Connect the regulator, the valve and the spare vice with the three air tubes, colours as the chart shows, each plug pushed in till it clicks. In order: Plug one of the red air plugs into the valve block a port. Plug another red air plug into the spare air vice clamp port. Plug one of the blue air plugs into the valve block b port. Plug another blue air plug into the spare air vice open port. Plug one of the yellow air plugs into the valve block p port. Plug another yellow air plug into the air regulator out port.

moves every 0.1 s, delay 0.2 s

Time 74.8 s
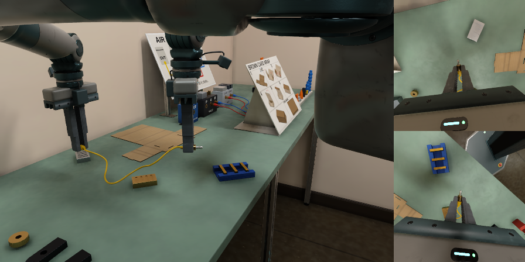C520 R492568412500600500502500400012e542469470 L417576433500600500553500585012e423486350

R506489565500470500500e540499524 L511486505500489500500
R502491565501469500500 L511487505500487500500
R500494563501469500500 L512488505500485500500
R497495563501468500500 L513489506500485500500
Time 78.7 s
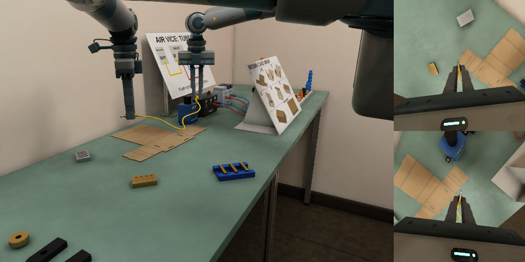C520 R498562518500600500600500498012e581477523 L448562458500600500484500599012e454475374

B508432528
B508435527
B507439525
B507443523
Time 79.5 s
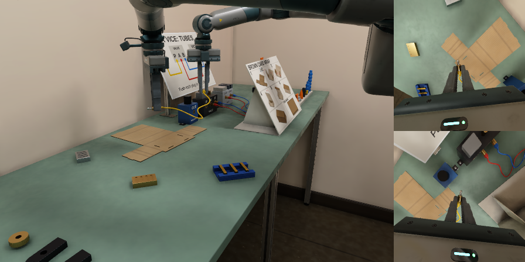C520 R504563547500600499599500513012e586477565 L464562481500600499470501595012e483475398

B502482508
B501491504
B500493501
B501486500
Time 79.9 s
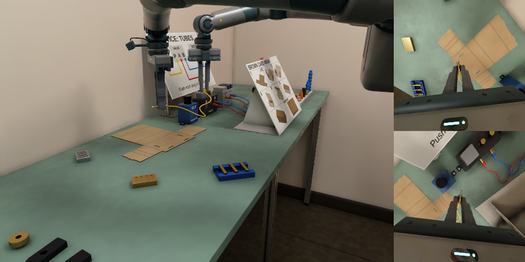C520 R505562552500600499599500516012e586477574 L467562485500600499467501594012e489475404

B502474500
B503461500
B504450500
B505442500
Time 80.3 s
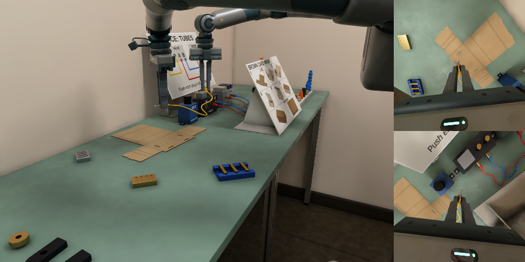C520 R508562560500600500599500516012e590477584 L471563492500600500467500594012e493475414

B505438500
B505436501
B505437501
B504441500
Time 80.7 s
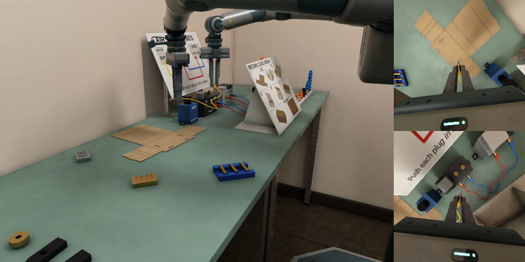C520 R519563582500600499599500516012e598477601 L481562515500600499467501594012e501475431

B504447500
B503455500
B502466500
B501478500
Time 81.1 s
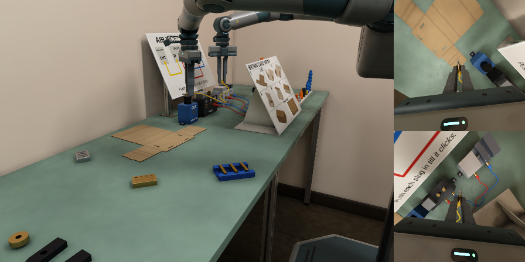C520 R529562604500600499599501516012e609477624 L491562537500600499467501594012e512475454

hold
hold
hold
hold
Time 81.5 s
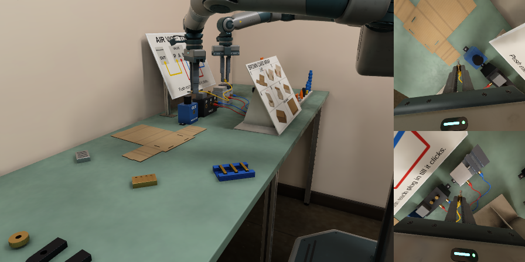C520 R532562611500600499599501516012e613477634 L495562544500600499467501594012e517475463

hold
hold
hold
hold
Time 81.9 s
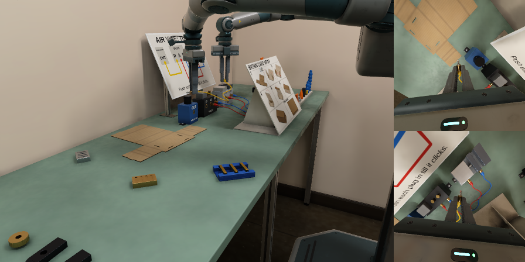C520 R532562610500600500599500516012e613477633 L494562543500600500467500594012e517475463

hold
R504503497500495500500 L506504503500507500500
R507507497500490500500 L513509510500514500500
R511512496500486500500 L520514516500521500500
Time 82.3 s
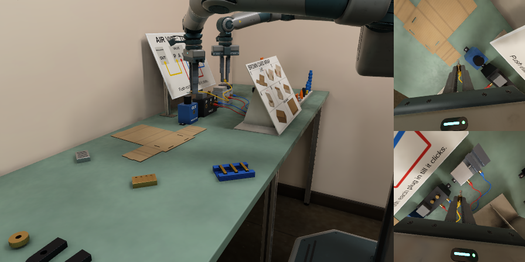C520 R532562610500600499599500516012e613477634 L494562543500600500467500594012e517475463

R512514495500483500500 L523517519500524500500
R512515494500482500500 L524518520501526500500
R512516493500481500500 L524519520501527500500e504513521
R513516493500481500500 L524519519501528500500
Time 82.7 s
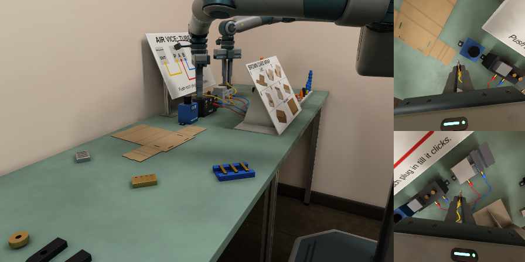C520 R535567609500600499594500534012e614479635 L501568549500600499492501600012e517478467

R513516493501481500500 L524519519500528500500
R512515494500482500500 L525518520500527500500
R512514494500483500500 L524518519500526500500
R510511495500486500500 L519514515501521500500
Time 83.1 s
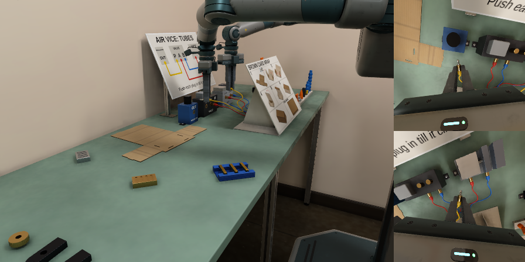C520 R539573607500600500584500555012e616482636 L509575556500600500526500597012e518482473

R507507496500490500500 L514510511501515500500
L508505505501508500500
hold
R501499499
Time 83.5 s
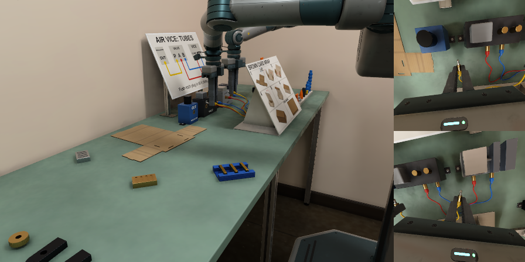C520 R542577605500600500574500567012e618485638 L515580561500600500548500587012e520487479

hold
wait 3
L493499491
L485500482e496499489
L478501473499500500500
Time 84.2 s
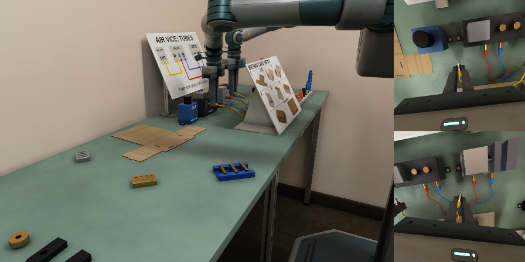C520 R542577605500600500574500568012e618485638 L516580562500600500550499587012e520487480

L475503469
L477508473
L480514479
L486515490
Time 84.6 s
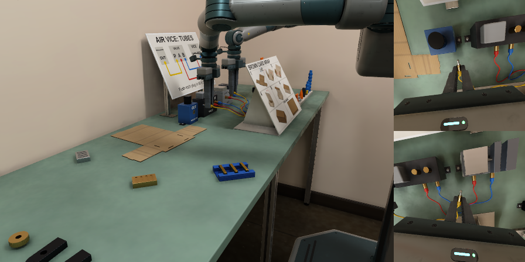C520 R542577605500600500574500568012e618485638 L509581554500600500550500587012e518487474

L490514498
L494508503
L495503504500501501500
L494499503
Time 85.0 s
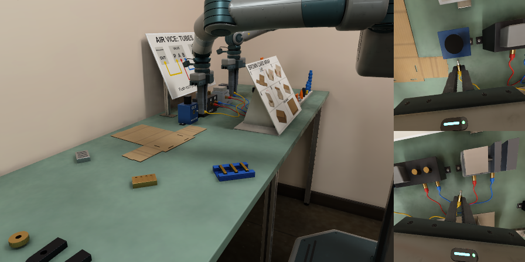C520 R542577605500600500574500568012e618485638 L502587550501600499550500587012e518491471

L493499503
L492499504
L492499505
L489498506
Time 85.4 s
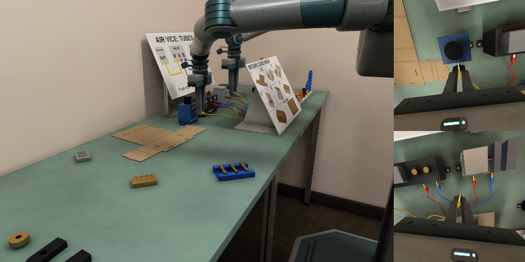C520 R542577605500600500574500568012e618485638 L500587551500600499551501586012e518492472

L488498506
L490499505
hold
hold
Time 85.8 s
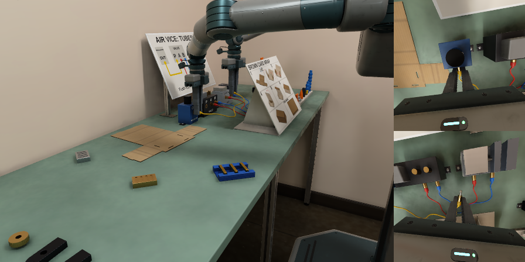C520 R543577605500600500574500568012e618485638 L497587553501600499551501586012e519494476

hold
L499499500
L501499498e499497499
Re497499498 L502498498
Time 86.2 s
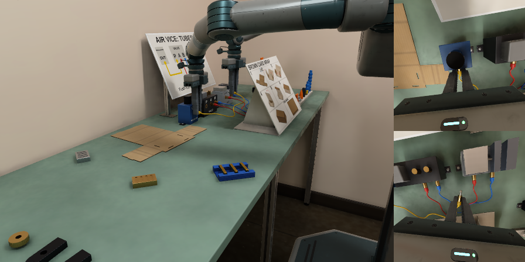C520 R543577605500600500574500568012e618485637 L497587553501600499551501586012e519494476

hold
hold
hold
hold
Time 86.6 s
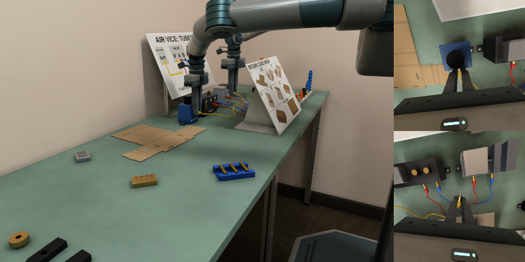C520 R542577606500600500574500568012e617484638 L497588553500600499551501586012e519492475

hold
R496500493501496500500 L502498499500500500521
R491501486501493500500 L502497498
R483503476501488500500 L502489498
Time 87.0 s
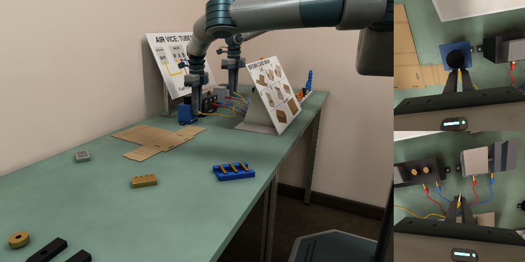C520 R542577605500600500573500568012e617484638 L497588553500600499550501586013e519492475

R477505469500484500500 L501479496
R475506467500483501500 L499467489
R478506469500484501500 L497458481
R484503477500488501500 L494453472
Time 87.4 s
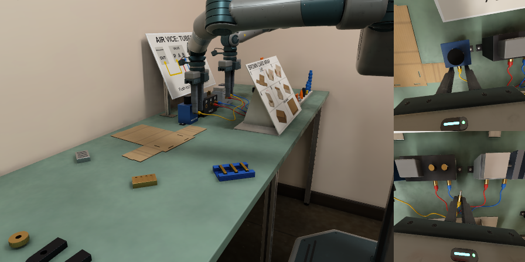C520 R535579596501600500560500580012e608486630 L497582552500600499551501586033e518488473

R490501484500492500500 L492453466
R495500492 L491457465e496477469
L492461468e498479473
L494470476e500483479
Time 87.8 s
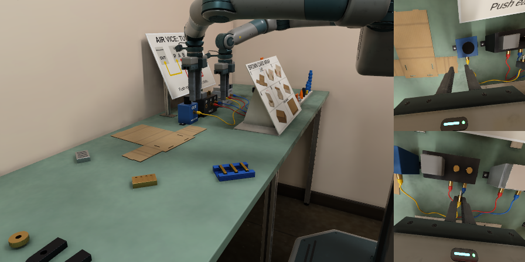C520 R530580590500600500551500586012e604488626 L495567543499600500550501586033e516481464

R502499500500500501500 L496480484
L499489492
hold
hold
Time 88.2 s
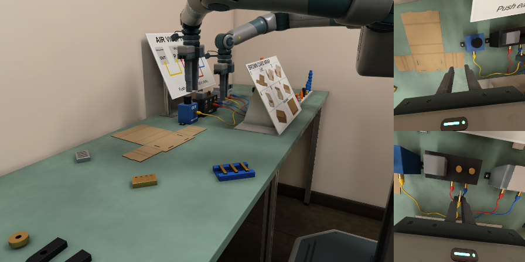C520 R529580589500600500550500587012e603488625 L492558535500600500551500586033e516474454

R501499500
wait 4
R501499501
hold
hold
R502499500
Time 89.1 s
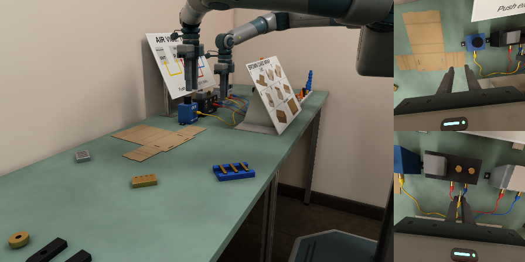C520 R529580589500600500550500587012e603488625 L492557534500600499550501586033e516473454

hold
hold
R496499492
R491500484
R486501476e479502477
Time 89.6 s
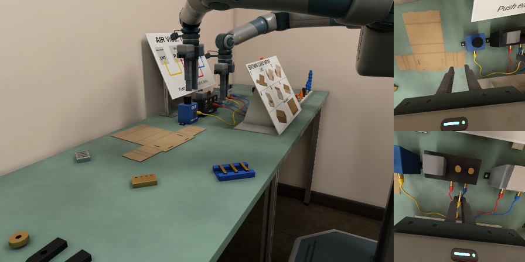C520 R530581589500600500550500587012e604488626 L492557534500600499550501586033e516473454

R483501472
R481501469500500500500
R482503470
R486509478
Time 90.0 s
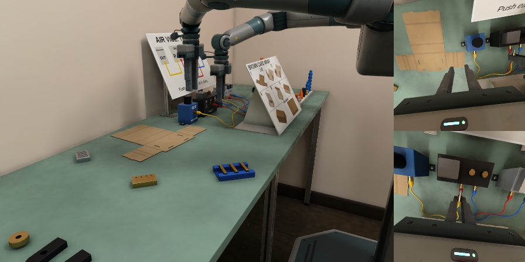C520 R524581581500600500550500587012e598488620 L492557534500600499550501586033e516473454

R490515488
R493515497
R494512502
R495506503
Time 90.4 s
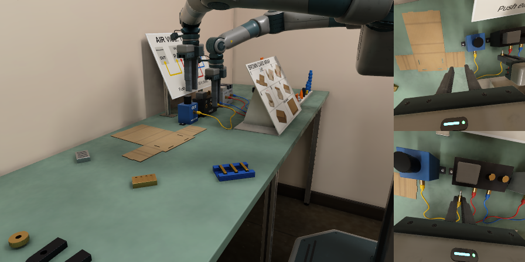C520 R519585574500600500550500586012e592491611 L492557534500600499550501586033e516473454

R495502503
R495499503
R494498504
R493499505
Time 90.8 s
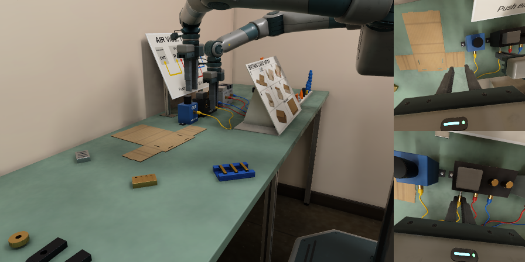C520 R516588575500600500550500586012e591494609 L492557534500600499550501586033e516473454

R492499506
R490499507
R489499507
R491499506
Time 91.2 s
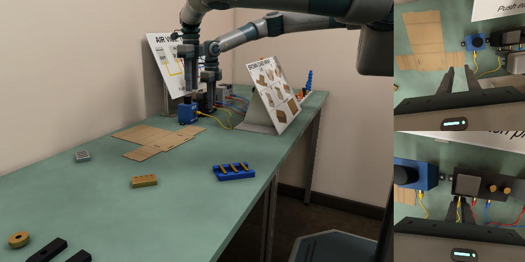C520 R514587577500600500550500587012e590495608 L492557534500600499550501586033e516473454

hold
hold
hold
R500499501
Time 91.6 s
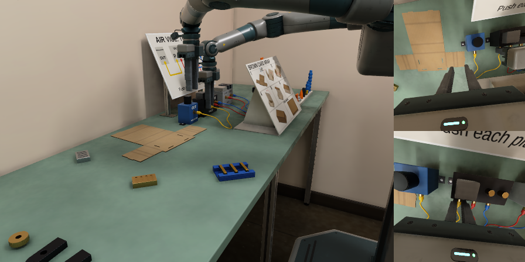C520 R512587578501600500550500587012e588496605 L492557534500600499550501586033e516473454

R503499499
R504499498
hold
hold
hold
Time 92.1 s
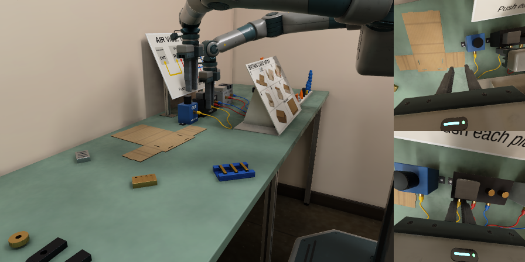C520 R512587578500600500550500586012e589495606 L492557534500600499550501586033e516473454

R504499498499500499521 L508492496
R504497498 L513486494
R504490498 L520478490
R504479500 L523475489
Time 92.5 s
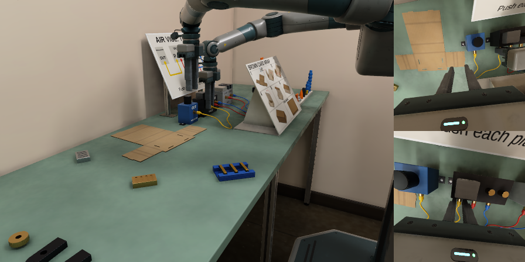C520 R512588577500600500550500586032e589495607 L493556533500600499550501586033e516473453

R509467502 L520477490
R516457504 L516484493
R523451507 L509491496
R528450509
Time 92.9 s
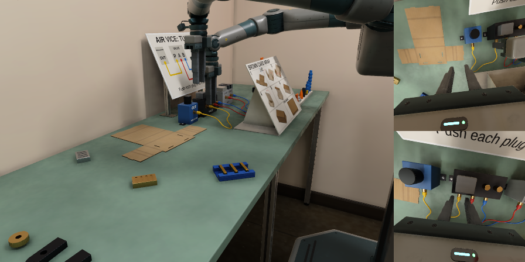C520 R514580577500600500550500586033e590492608 L500548530499600500550500586033e516468448

R531450510500500500500
R532451510e522467523
R530453509
R527458508
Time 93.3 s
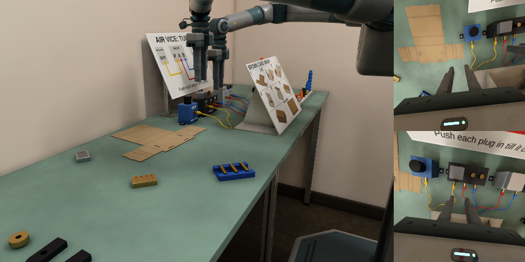C520 R523562580500600500550500586033e597480618 L501547529500600499550501586033e516467446

R520468506
R514479504
R508489502
hold
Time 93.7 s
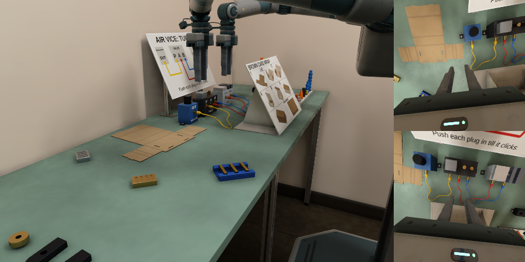C520 R532549583499600500550500586033e605470625 L501547529500600499550501586033e516467446

hold
R501499500
hold
hold
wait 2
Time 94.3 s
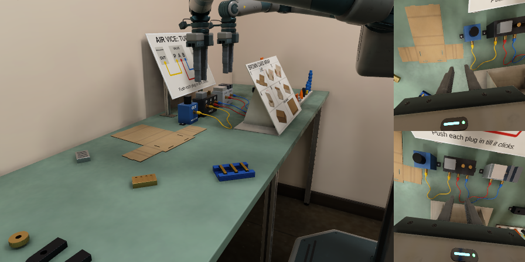C520 R533547583500600500550500586033e606468626 L501547529500600499550501586033e516467446

L502498500
hold
hold
L501499500
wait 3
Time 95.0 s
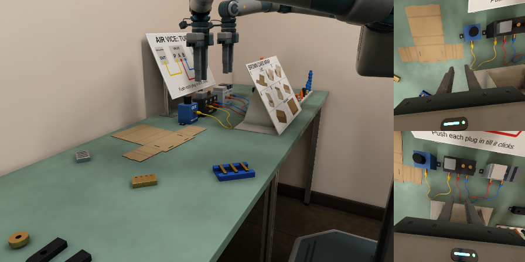C520 R533547583500600500550500586033e606468626 L501547529500600499550501586033e516467446

hold
hold
hold
hold
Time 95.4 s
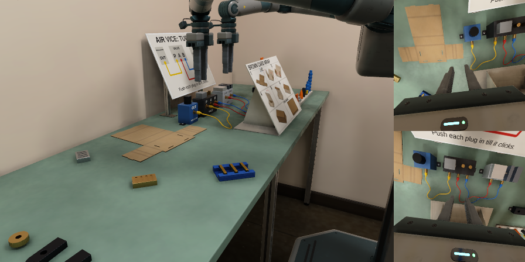C520 R533547583500600500550500586033e606468626 L501547529500600499550501586033e516467447

done
